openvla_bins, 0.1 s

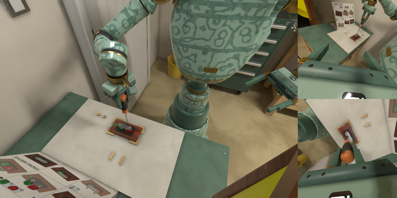R -101 12 603, 0 66 75, -64 58 -51, 33. L 391 -12 544, -89 42 16, -24 -76 61, 110. Base. Camera 709, -1 -66 -75

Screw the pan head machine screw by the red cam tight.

129 131 131 128 128 128 55 128 128 128 128 128 128 255 128 128 128
